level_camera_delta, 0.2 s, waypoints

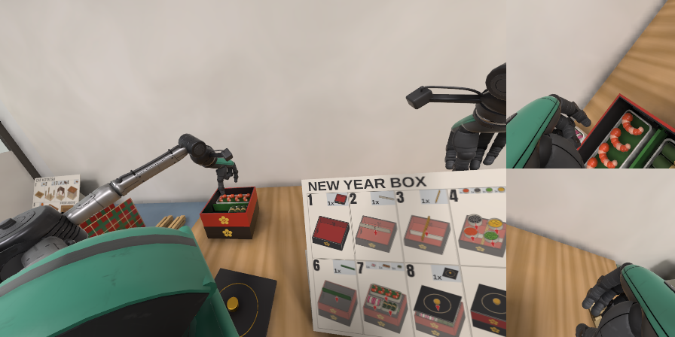R 401 210 329, 5 100 6, 62 -8 78, 18, tips 15 30 124, 20 63 125, 3 63 126, -13 63 122, -28 66 110. L -138 290 556, -6 100 7, -47 3 -88, 48, tips 15 -3 125, 15 -90 126, 7 -43 75, -10 -40 66, -21 -39 59. Base. Head 57 17. Camera 448, -7 39 92, 99 16 0

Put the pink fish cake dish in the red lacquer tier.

R500501500500500500499t500500500i500500500m500500499r500500500l500500500 L487502537504518504499t500500500i500500500m500500499r500500500l500500500 B500500500 E500500
